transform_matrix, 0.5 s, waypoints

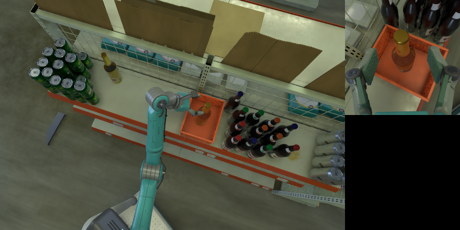R 973 348 1254, 66 -41 -63, -54 -84 -1, 70. Camera 673 186 2171, 19 21 -96, 76 -66 0
matrix: 0.527 -0.540 0.656 0.973 -0.349 -0.842 -0.412 0.348 0.775 -0.012 -0.632 1.254; gripper: 0.070

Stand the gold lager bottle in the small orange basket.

done
